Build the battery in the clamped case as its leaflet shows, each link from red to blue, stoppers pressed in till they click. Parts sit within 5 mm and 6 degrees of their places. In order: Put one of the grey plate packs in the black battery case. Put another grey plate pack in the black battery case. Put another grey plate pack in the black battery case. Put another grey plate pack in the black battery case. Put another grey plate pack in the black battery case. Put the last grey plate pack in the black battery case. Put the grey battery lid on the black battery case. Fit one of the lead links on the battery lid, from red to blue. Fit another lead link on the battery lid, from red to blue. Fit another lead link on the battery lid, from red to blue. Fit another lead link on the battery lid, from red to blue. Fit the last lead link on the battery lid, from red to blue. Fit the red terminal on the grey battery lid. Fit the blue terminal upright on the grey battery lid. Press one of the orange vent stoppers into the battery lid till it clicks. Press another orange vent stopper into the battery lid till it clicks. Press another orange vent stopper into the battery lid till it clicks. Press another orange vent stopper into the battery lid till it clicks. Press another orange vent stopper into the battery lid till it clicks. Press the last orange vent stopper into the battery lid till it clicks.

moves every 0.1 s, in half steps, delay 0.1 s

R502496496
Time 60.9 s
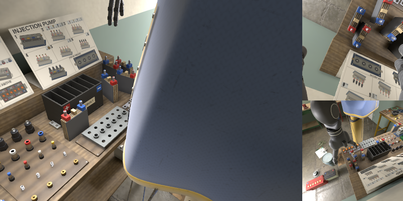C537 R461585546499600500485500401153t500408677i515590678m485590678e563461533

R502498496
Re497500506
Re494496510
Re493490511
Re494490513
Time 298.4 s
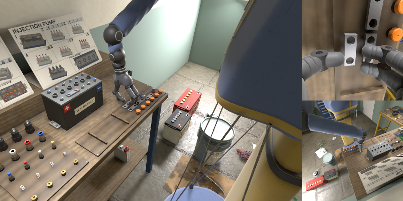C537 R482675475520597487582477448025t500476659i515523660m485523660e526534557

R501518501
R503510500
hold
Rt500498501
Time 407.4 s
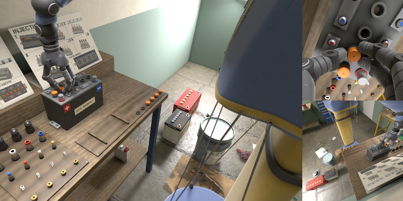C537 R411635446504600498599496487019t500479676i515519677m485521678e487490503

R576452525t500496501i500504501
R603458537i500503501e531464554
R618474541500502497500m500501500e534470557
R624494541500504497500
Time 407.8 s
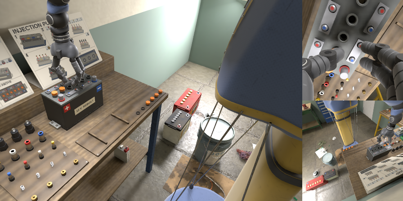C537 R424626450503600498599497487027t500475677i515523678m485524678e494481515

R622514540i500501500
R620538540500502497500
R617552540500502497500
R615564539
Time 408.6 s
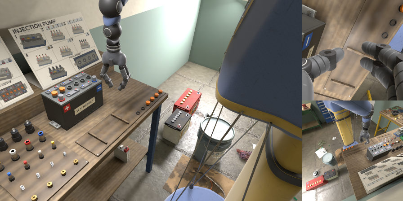C537 R471642466504600498598496483028t500474677i515524678m485525678e512491545

R614574537501502499500
R614572537
R610570536500502500500
R591558529e543574536
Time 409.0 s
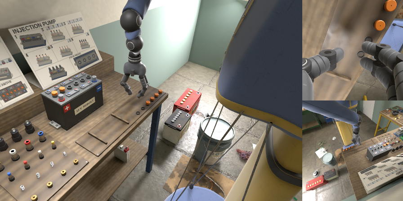C537 R494657474504600499598496481028t500474677i515524678m485525678e521503556

R564540520501502499500e546578539
R536520512e529554522
hold
hold
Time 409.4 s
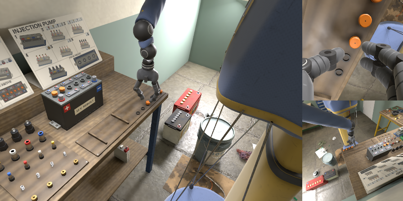C537 R508666478505600499598495480028t500474677i515524678m485525678e532517564

R500502500500500500500
hold
R506510506e500520500
R507518510e510538504
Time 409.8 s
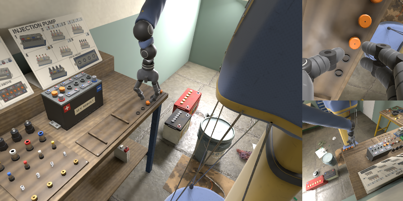C537 R508666478505600499598495480028t500474677i515524678m485525678e532517565

R507532513e521560509
R503536511e523562508
R507536507e517560502
R504524504e510544498
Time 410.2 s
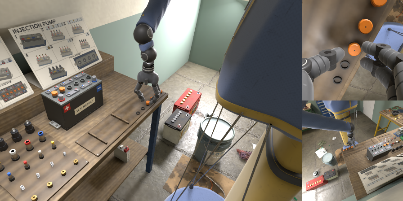C537 R509671480505600499598495480028t500474677i515524678m485525678e538527568

R503512500
hold
hold
Rt500505500i500496500m500496500
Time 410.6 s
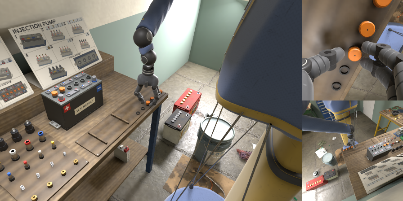C537 R509674481505600499598495480028t500474677i515524678m485525678e540532569

Ri500495500m500495500
Rt500505500i500495500m500495500
Rt500505500i500495500m500495500
Rt500505500i500495500m500495500
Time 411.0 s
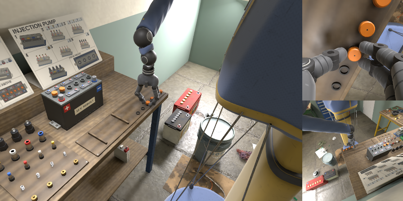C537 R509674481504600499598495480018t500479677i515520678m485520678e540532569

Rt500501500i500499500m500495500
Rt500503499i500498499m500498499
Rt500508497i500495498m500496498
Rt500512495i500492497m500493497
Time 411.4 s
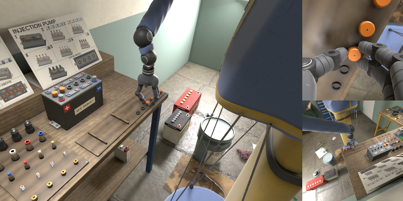C537 R509674481504600499598495480015t500481677i515519678m485517678e540532569

Rt500509497i500493498m500495498
Ri500492498m500494498
Rt500508497
Rt500509497
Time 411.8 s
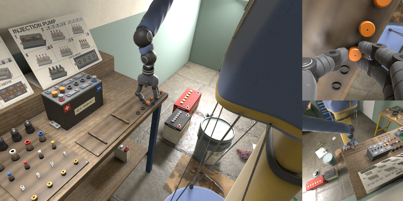C537 R509674481504600499598495480013t500482677i515518678m485517678e540532569

hold
Ri500492497m500494498
Rt500512495i500490496m500492497
R503494500t500518492i500485494m500487495
R500482500t500520490i500484493m500485494
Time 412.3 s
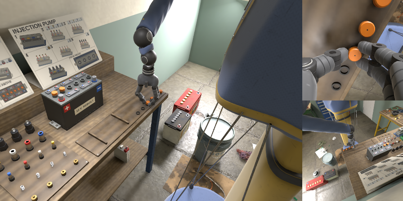C537 R509674481504600499598496480013t500482677i515518678m485517678e540532569

R489460497t500521490i500483493m500485494
R470440491
R440430484t500522490i500481492m500483493
R416428478500498500500t500523489
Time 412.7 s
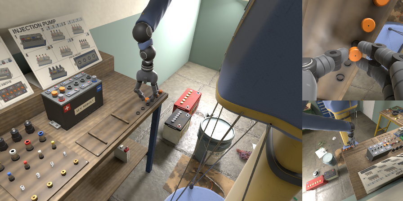C537 R506667480504600499598496480011t500483676i515518678m485516678e539527569

R400428474e428446451
R398428471500496500500
R398428471
R399428472500498500500
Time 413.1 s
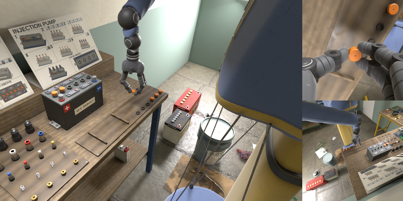C537 R486651474504600499598496482011t500483676i515518678m485516678e528516562

R399426472500498500500
R398428471e435454435
R398434471500498500500
R395440471
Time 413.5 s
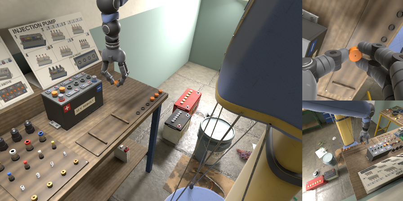C537 R465636468505600499598495483011t500483676i515518678m485516678e518506552

R395452471501498501500
R393464470500496503500
R390486470
R388506470
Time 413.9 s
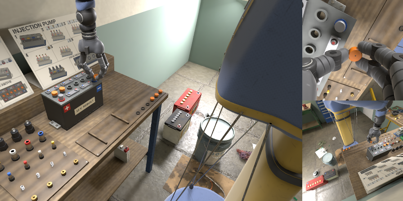C537 R442626462505600499599495485011t500483676i515518678m485516678e507500539

R395524471501498501500e430524391
R407532472
R437530482
R469522492
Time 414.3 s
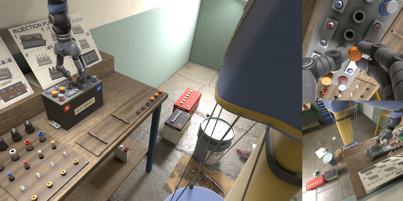C537 R420629456506600499599494486011t500483676i515518678m485516678e495502522

R493512502
R503504503
R506500503500498503500
R504502501
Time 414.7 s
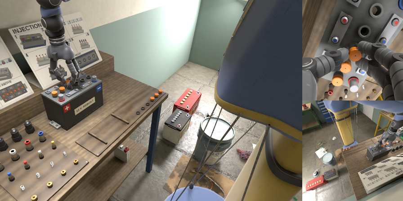C537 R415632454505600500599495486011t500483676i515518678m485516678e493504518

hold
hold
hold
R504502501
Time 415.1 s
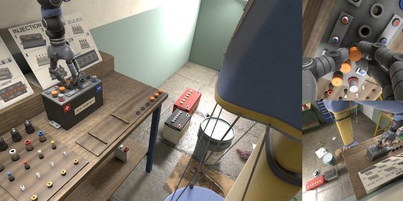C537 R415632454504600500599496487011t500483676i515518678m485516678e493505518

R504506501499502501500
R506512500
R506516500
R503514500
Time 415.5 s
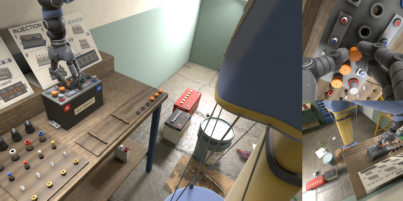C537 R415634454504600499599496486011t500483676i515518678m485516678e494506519

R503510500
R503506500
hold
Rt500522490i500480492
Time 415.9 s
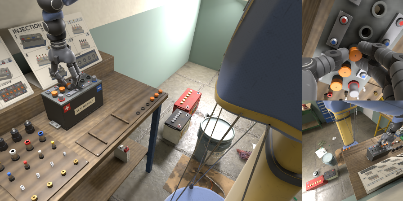C537 R415636454504600499599496486011t500483676i515518678m485516678e493507519

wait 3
R504504501t500528486i500475489m500478490
R504510501t500529485i500474488m500477489
R504512501
R504514501m500477490
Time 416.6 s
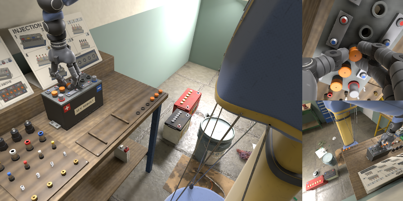C537 R415636454504600499599496486010t500484676i515517678m485516677e493507518

hold
hold
hold
R504508501t500515493i500487495m500488495
R504506501t500499500i500499500m500499500
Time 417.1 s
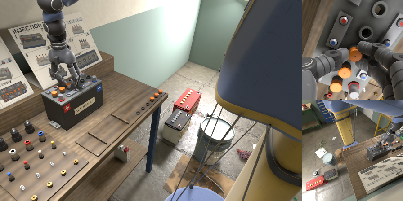C537 R415636454504600499599496486011t500483676i515517677m485516677e493508518

R504504501t500499500i500501500m500501500
R504500501t500498500i500502500m500502500
Rt500497500i500503500m500503500
R507498501m500503500
R509484503
R514466505t500496500i500503500m500504500
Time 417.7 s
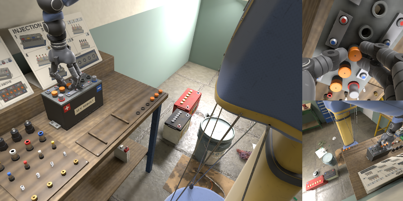C537 R415636454504600499599496486019t500479676i515521678m485519677e493507519

R544454515t500496500m500504500
R578452528
R608460540499502499500e541474564
R623474543
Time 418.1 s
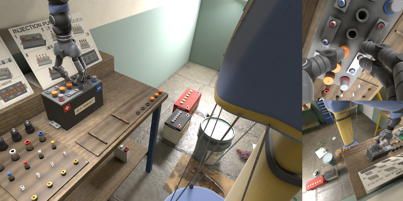C537 R421629456503600499599497486025t500475676i515523678m485523677e498502527

R625494543500502497500t500499500
R623516543500502497500
R620538543500504497500
R618554541
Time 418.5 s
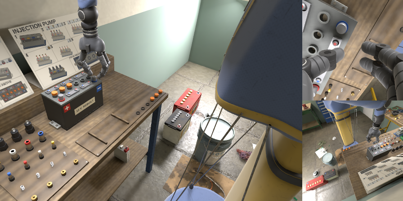C537 R448626465503600499599497485027t500474676i515524678m485524677e512499545

R617564540500502497500e541542544
R617568540500502497500e540542542
R617572540
R615574539501502499500
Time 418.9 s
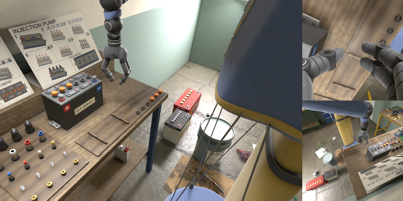C537 R472638473504600499598496483028t500474676i515524678m485524677e524506558

R615576539500502500500
R615572539500502500500
R615572539499502499500e557548538
R611570537499502499500
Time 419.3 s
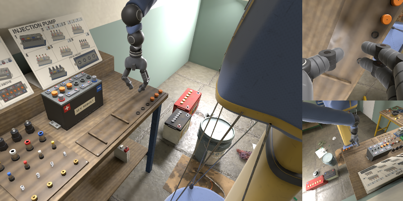C537 R495653481504600499598496481028t500474676i515524678m485524677e537517568

R590556531500502500500
R564540523
R534522511
R514508505
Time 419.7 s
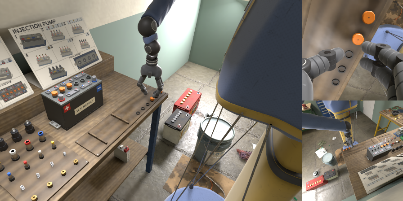C537 R513665488504600499598496480028t500474676i515524678m485524677e549525575

hold
hold
hold
hold
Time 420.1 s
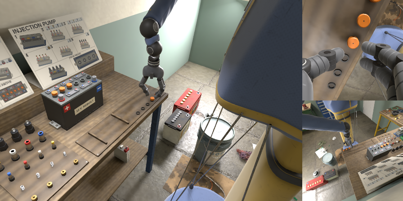C537 R515666488504600499598496480028t500474676i515524678m485524677e551526576

R503510506500502500500
R503520511
R503532514
R505536513
R506534508
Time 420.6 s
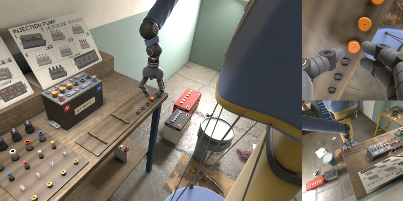C537 R515669490504600499598495479028t500474676i515524678m485524677e552528576

R504522504
R501512501
hold
hold
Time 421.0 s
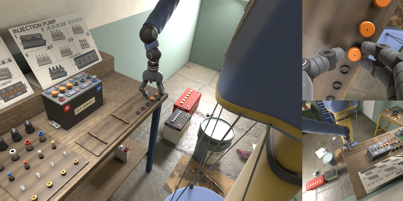C537 R515674491504600499598495479028t500474676i515524678m485524677e552531576

R504500501t500503500i500497500m500497500
Rt500504500i500496500
Rt500504500i500496500m500496500
Rt500504500i500496500m500496500
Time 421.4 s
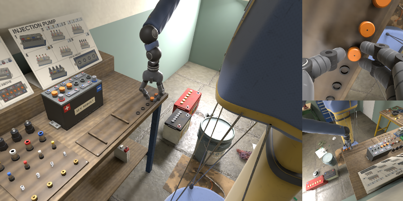C537 R515674491504600499598496479022t500477676i515521678m485521677e553531576

Rt500504500i500496500
Rt500504500i500496500m500496500
Rt500499500i500499500
Rt500501500m500501500
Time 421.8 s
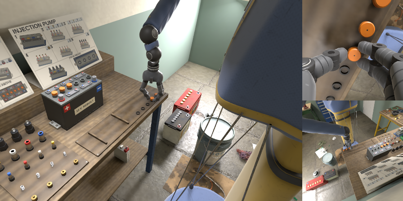C537 R515674491504600499598496479016t500480677i515518678m485518678e553531576

Rt500505498i500496499m500498499
Rt500510496i500494497m500495498
Rt500510496i500493497m500494498
Ri500492497m500494498
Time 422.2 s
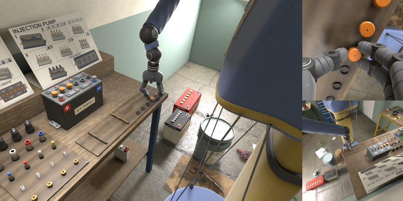C537 R515674491504600499598496479013t500482676i515518678m485517677e553531576

Rm500494498
hold
Rt500509497
Rt500511496i500490497m500493498
R503494500t500518492i500484494m500487495e480492489
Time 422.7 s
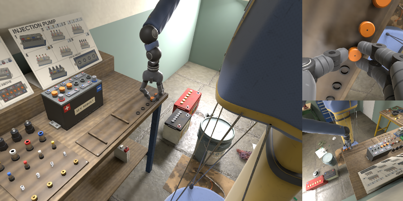C537 R515674491504600499598496479013t500482675i515518677m485516677e553531576

R500482500t500521491i500481493m500485494
R486460497m500485494
R469440492
R440428481501498499500
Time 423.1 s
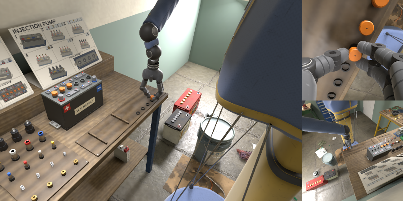C537 R514670490504600499598496479011t500483675i515517678m485516677e552528576

R415426474
R399428470500498500500e417450451
R395428471500496500500e421446452
R395428471e422450448
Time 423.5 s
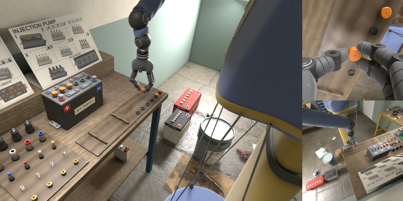C537 R498655486504600499598496480011t500483675i515517678m485516677e541518571

R398428471500498500500e425456445
R397428468500498500500e428458445
R398430471e428462436
R396434470500498500500e429462435
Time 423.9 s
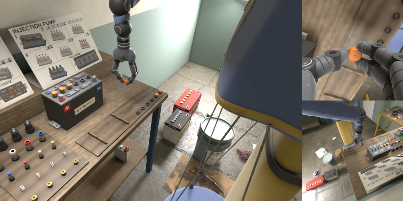C537 R476640479505600499598495482011t500483675i515517678m485516677e528507562

R395440471
R392452468500496503500
R392466468
R390486467
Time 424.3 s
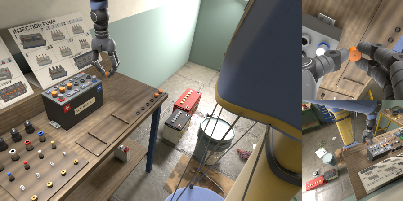C537 R453627473505600499599495484011t500483675i515517678m485516677e516499550

R390506467500498500500
R395524468e423524398
R405534472500498503500
R435530482
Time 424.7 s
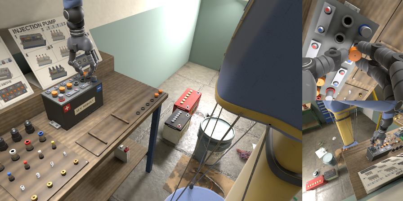C537 R430627466506600499599494486011t500483675i515517678m485516677e503501534

R469522492
R494512500
R504506501500498503500
hold
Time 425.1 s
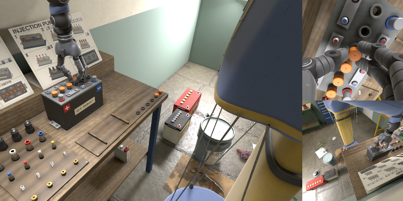C537 R420632463505600499599495486011t500483675i515517678m485516677e498504527

hold
hold
hold
R504502501501500501500
